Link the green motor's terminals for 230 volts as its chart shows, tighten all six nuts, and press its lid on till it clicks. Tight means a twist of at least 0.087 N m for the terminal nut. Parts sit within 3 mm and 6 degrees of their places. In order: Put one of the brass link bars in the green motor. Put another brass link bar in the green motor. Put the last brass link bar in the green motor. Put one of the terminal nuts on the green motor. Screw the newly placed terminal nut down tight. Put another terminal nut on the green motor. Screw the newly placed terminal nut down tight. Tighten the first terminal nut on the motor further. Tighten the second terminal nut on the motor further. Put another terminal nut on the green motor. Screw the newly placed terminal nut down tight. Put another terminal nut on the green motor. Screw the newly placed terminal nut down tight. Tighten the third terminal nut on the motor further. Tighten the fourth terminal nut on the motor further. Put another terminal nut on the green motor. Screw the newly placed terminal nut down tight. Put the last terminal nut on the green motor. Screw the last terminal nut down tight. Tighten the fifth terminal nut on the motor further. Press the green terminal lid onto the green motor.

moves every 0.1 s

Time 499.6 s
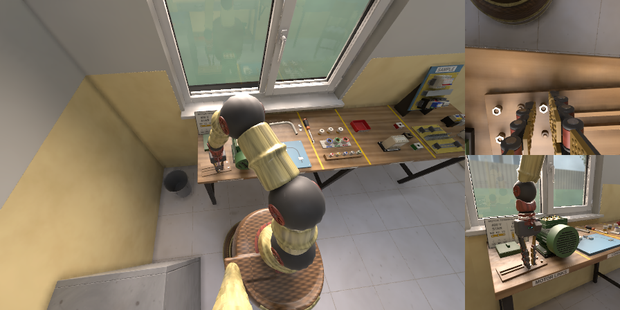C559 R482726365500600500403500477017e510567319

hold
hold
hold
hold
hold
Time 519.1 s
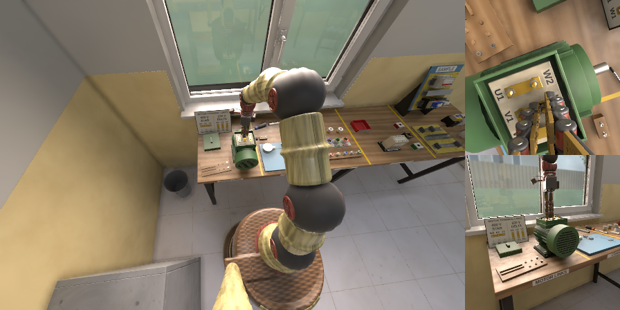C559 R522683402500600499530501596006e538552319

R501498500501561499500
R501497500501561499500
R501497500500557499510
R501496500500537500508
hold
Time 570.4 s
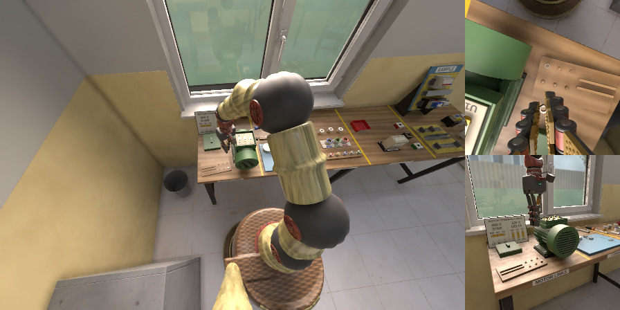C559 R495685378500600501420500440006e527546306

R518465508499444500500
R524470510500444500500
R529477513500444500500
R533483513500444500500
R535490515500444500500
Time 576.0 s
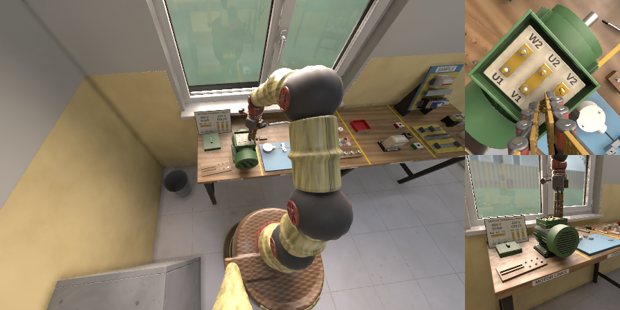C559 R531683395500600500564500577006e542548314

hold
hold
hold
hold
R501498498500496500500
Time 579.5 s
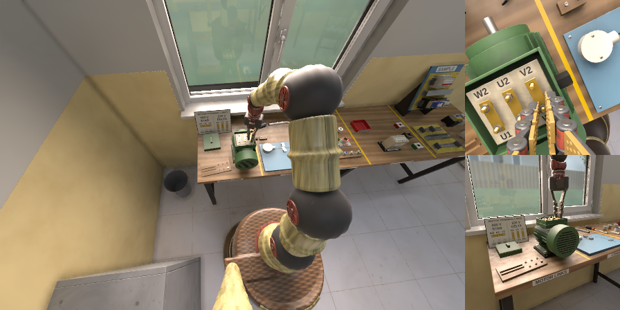C559 R531683395500600500596499471007e541548314

hold
hold
hold
R502498499500524500500
R502498500500548500500
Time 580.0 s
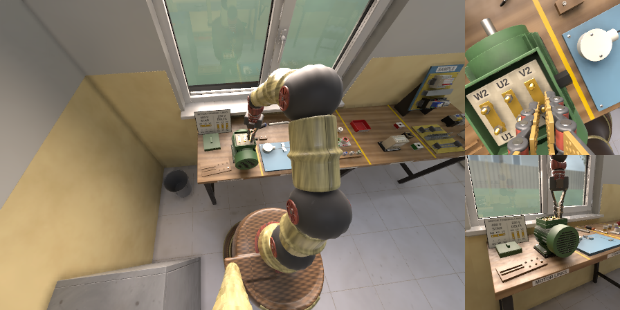C559 R531683395500600500592500460006e542548314

R502498500500560500500
R502498500500561499500
R502498499500561499500
R502498499500560499500
R502498499500561500500
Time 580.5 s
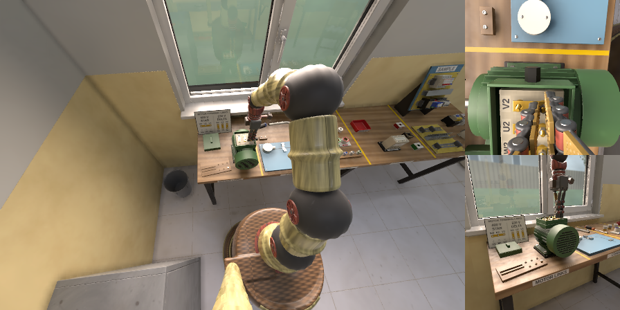C559 R531683395500600500508500400006e542548314

R502498499500561499500
R502498499500561499500
R502498499500561500500
R502498499500561500500
R502498499500561500500
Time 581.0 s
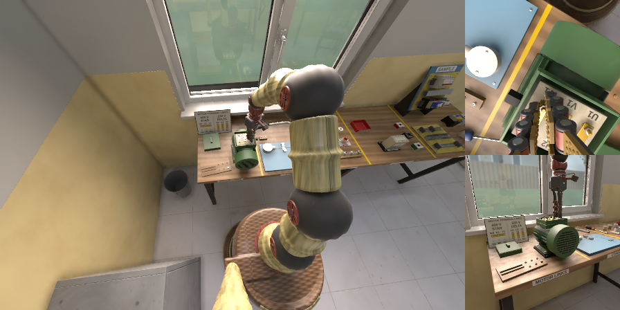C559 R531683395500600500421500438006e542548314

R501498499500561500500
R501498499500561500500
R501498499500560500500
R501498499500560500500
R501498499500561500500
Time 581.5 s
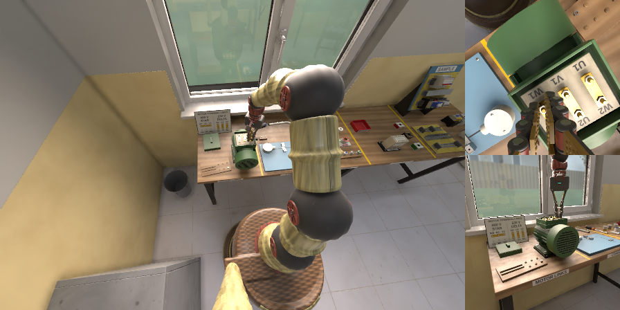C559 R531683395500600500413500550006e542548314

R501498499500561499500
R501498499500561499500
R501498499500561500500
R501498500500561500500
R501498500500561500500
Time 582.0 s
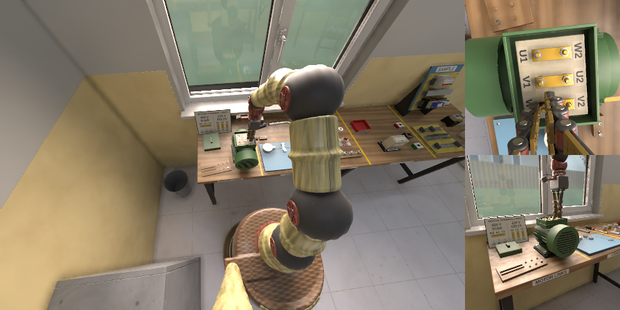C559 R531683395500600500494500600006e542548314

R501497500500561499500
R501497500500557499510
R501497500500536499508
R502497499501514499500
hold
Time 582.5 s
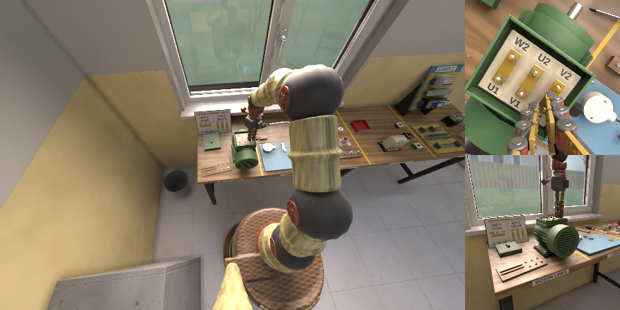C559 R531683395500600500573500569009e542548314

R501497499500500500500
hold
R501498499500496500500
R501498498500476500500
R501496498500454501500
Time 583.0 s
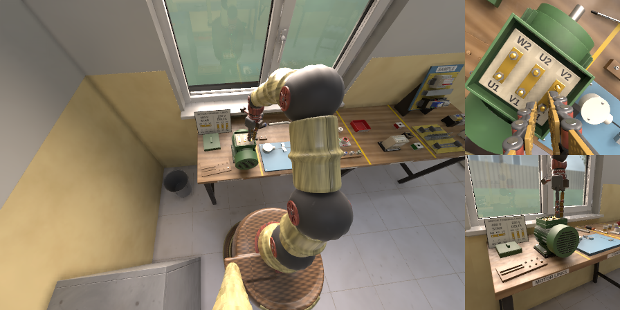C559 R531683395500600500563500578014e542548313

R501496499500441501500
R502497499500439501500
R502498499500439500500
R502498499500439500500
R502498500500439501500
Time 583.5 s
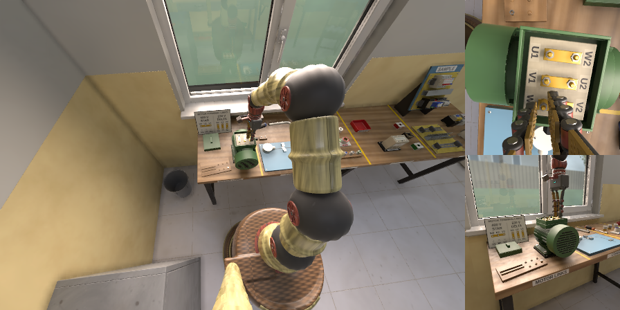C559 R531682395500600500462500593014e542548313

R502498500500439501500
R502499500500439501500
R501499499500439501500
R501499499500440501500
R501498500501440500500
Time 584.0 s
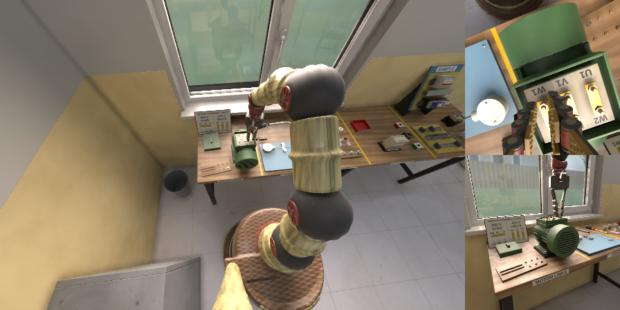C559 R531682395500600499400500509014e542548314

R501498500501439500500
R500498499500439501500
R500498499500439501500
R501498500500439501500
R501499500500439500500
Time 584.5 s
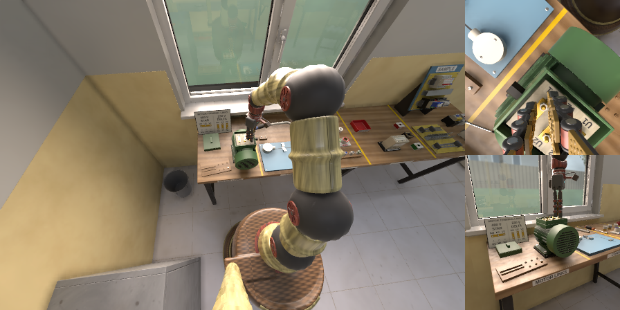C559 R531682395500600500446500416014e542548314

R501499499500439500500
R500500499501439501500
R500500499501439501500
R501500498500439500500
R501500498500439500500
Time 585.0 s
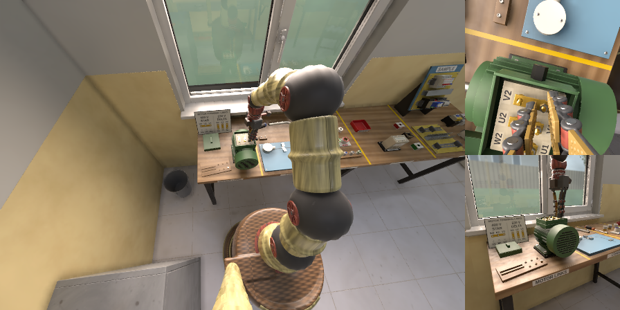C559 R531683395500600500550500413014e542548314

R500500499500440501500
R500500499500444501486
R501499499500463500500
hold
hold
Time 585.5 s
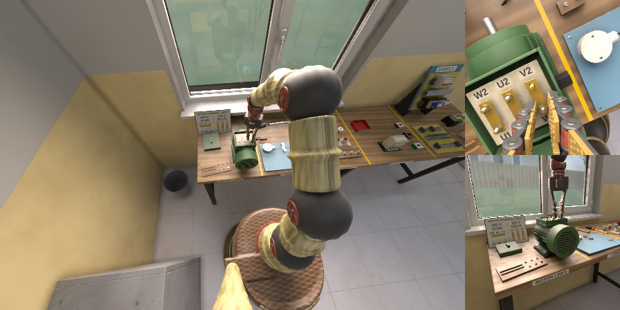C559 R531683395501600500596499471014e541548314

hold
R501499499500500501500
hold
hold
hold
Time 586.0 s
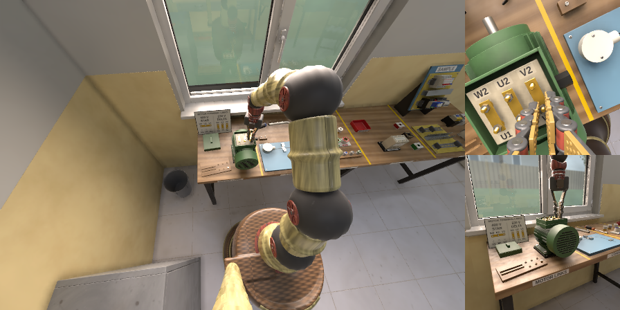C559 R530683395500600499596500471007e542548314

hold
hold
hold
R502498499501524500500
R502498499501548499500
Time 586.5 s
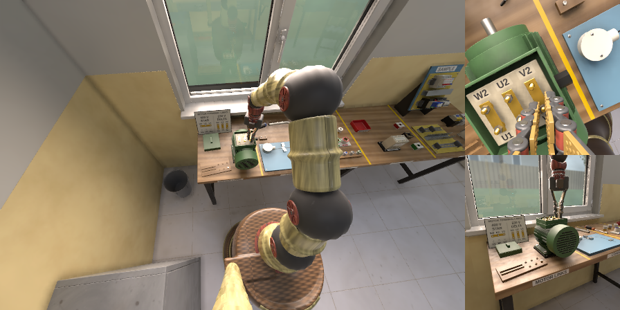C559 R531683395500600500592500461006e542548314

R502498500500560499500
R502498500500561499500
R502498499500561500500
R502498499500561500500
R502498499500561500500
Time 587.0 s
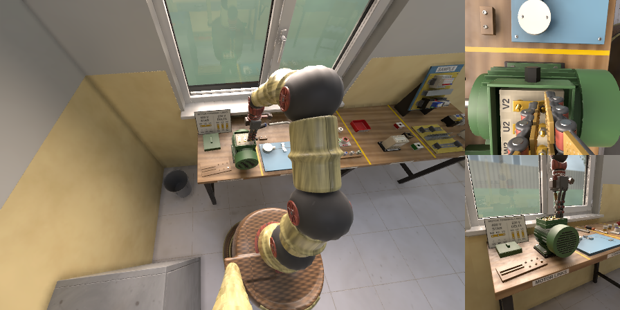C559 R531683395500600500508500400006e542548314

R502498499500561499500
R502498499500561499500
R502498499500560500500
R502498499500560500500
R502498499500561500500
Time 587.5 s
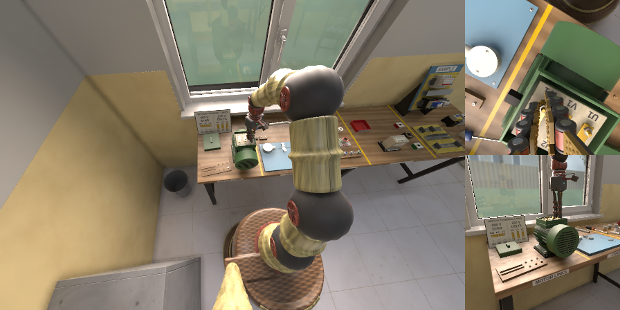C559 R531683395500600500416500446006e542548314

R501498499500561500500
R501498499500561500500
R501498499500561499500
R501498499500561499500
R501498499500561500500
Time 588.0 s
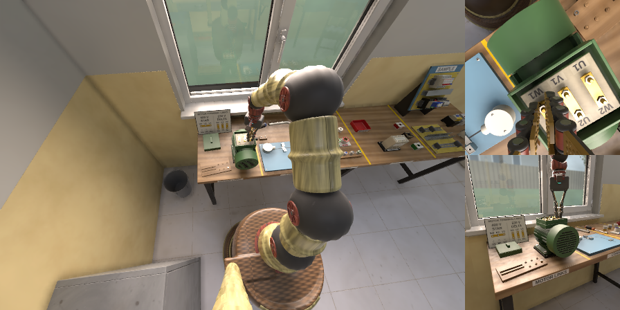C559 R531683395500600500409500541006e542548314

R501498499500561500500
R501498499500561500500
R501498499500561500500
R501498499500561499500
R501498499500561499500
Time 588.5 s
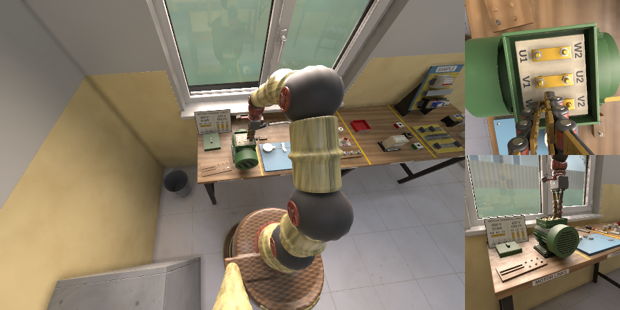C559 R531683395500600500505500600006e542548314

R501498500500560499500
R501497500500557499510
R501497500500537499508
hold
R502497499501502500500
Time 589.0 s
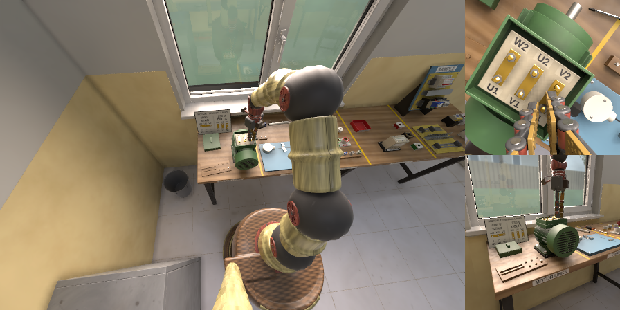C559 R531683395500600500573500569012e542548314

hold
hold
R500498499500496500500
R501497499500476500500
R501496499500453500500
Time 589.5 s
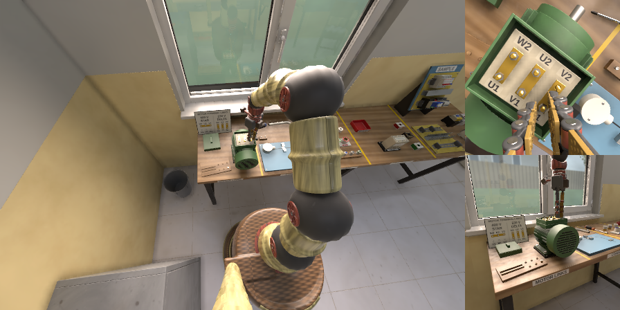C559 R531683395500600500569500572014e542548313

R502496499500441500500
R502497499500439501500
R502498499500439501500
R502498499500439501500
R501498499500440500500
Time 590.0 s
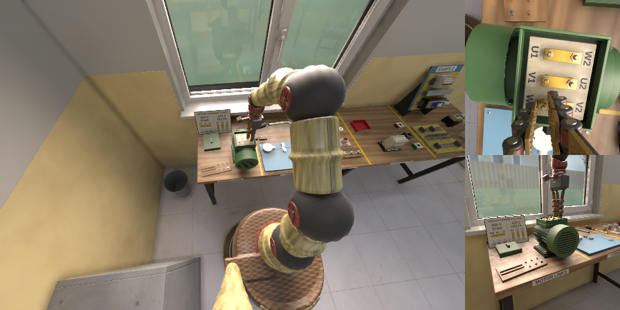C559 R531682395500600500472500596014e542548313

R501498500500440500500
R501499500500439500500
R502499500500439501500
R501498500500439501500
R501498499500439501500
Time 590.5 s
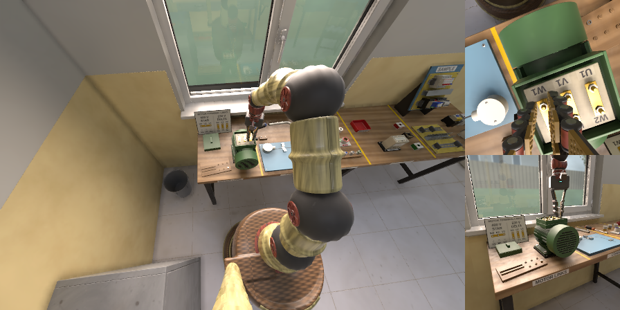C559 R531682395500600500400500509014e542548313

R501498499500439500500
R501499499500439500500
R500499500500439501500
R500499500500439501500
R501498500501439501500
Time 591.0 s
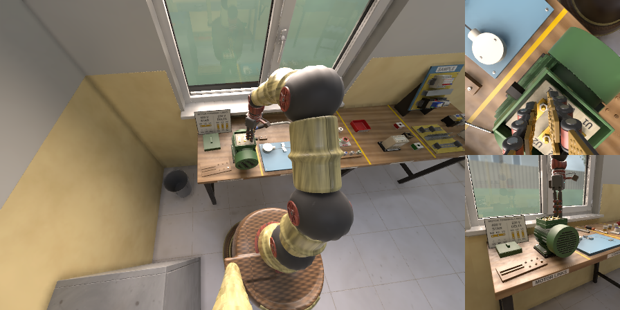C559 R531682395500600500446500416014e542548314

R501498499501439501500
R501499498500440500500
R500500498500440500500
R500501499500439501500
R500501499500439501500
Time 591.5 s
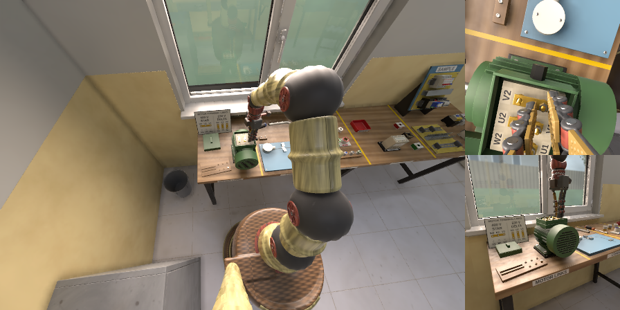C559 R531683395500600500549500413014e542548314

R501501499500439500500
R501500498501443500486
R501499498500463501500
hold
R501498500500498500500
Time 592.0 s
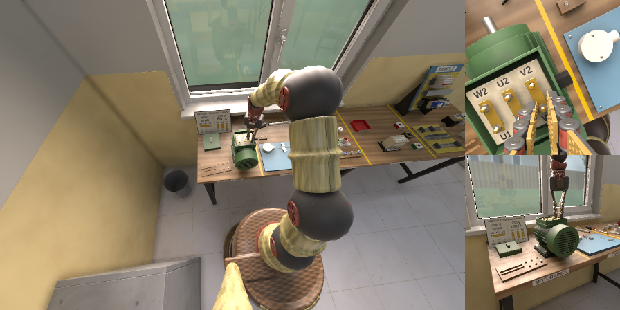C559 R531683395500600500596500471011e542549314

hold
hold
hold
hold
hold
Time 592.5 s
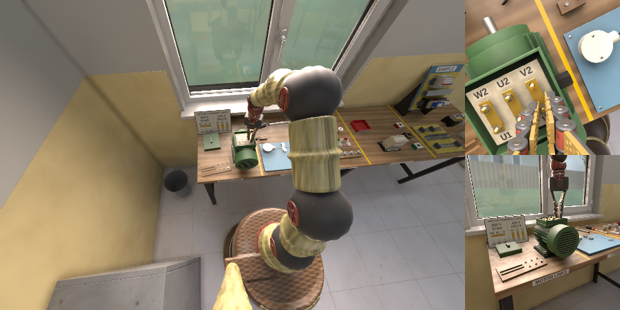C559 R531683395500600500596499471006e541549314

hold
R502498499500524500500
R502498500500548500500
R502498500500560500500
R502498499500561500500
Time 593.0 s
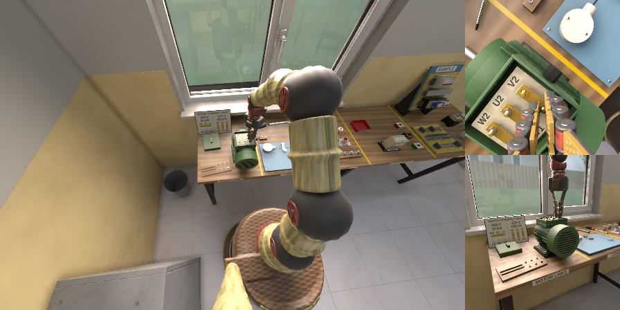C559 R531683395500600500567500426006e542549314

R502498499500561499500
R502498499500561499500
R502498499500561499500
R502498499500561500500
R502498499500560500500
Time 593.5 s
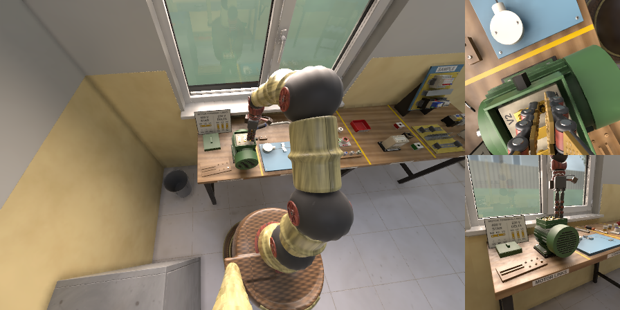C559 R531684395500600500465500406006e542549314

R502498499500560499500
R501498499500561499500
R501498499500561500500
R501498499500561500500
R501498499500561500500
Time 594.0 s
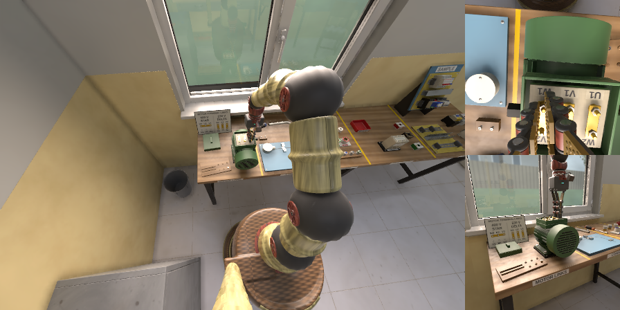C559 R531684395500600500401500487006e542549314

R501498499500561500500
R501498499500561500500
R501498499500561500500
R501498499500561499500
R501498499500561499500
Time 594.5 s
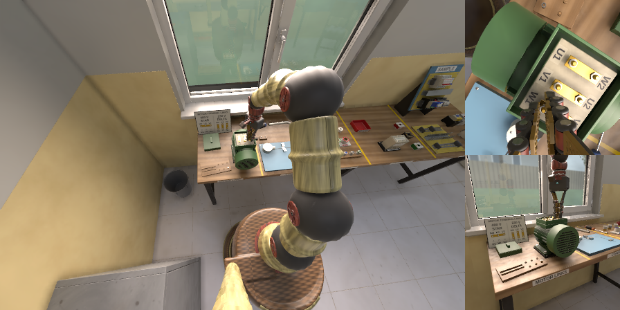C559 R531684395500600500443500582006e542549314

R501498499500561499500
R501498499501561500500
R501498500501561500500
R501498500500561499500
R501497500500556499510
